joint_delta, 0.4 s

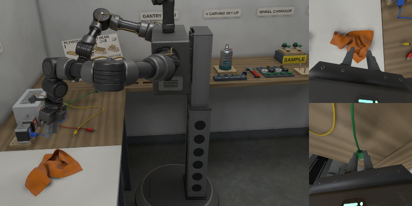R joints 109 5 -128 94 -66 30 125, 479 -145 910, -25 -20 -95, 73 -68 -5, 18. L joints 119 61 -117 100 -75 3 109, 539 479 1001, 25 2 -97, -31 -95 -10, 37. Torso joints 715. Base. Camera 88 1452 1628, 3 -89 -45, -100 -2 -3

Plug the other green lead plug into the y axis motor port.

R514519503477519437141483 L500500500501501499501500 T501 B500500500
